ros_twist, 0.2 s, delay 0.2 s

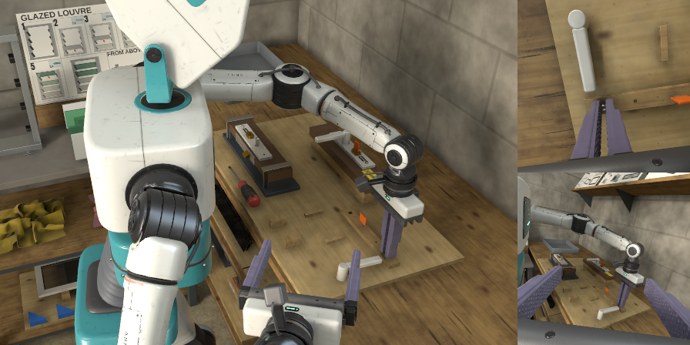R 266 -304 311, 42 90 -7, 91 -42 5, 128. L 537 -29 42, 0 0 -100, -19 98 0, 8. Base. Camera 48 -974 933, 16 81 -56, 98 -20 0

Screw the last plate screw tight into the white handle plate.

right_twist: {linear: {x: 0.000, y: 0.000, z: 0.000}, angular: {x: 0.00, y: 0.00, z: 0.00}}
right_gripper: {position: 0.128}
left_twist: {linear: {x: 0.000, y: -0.001, z: 0.020}, angular: {x: 0.00, y: 0.00, z: 0.00}}
left_gripper: {position: 0.000}
cmd_vel: {linear: {x: 0.000, y: 0.000}, angular: {z: 0.00}}
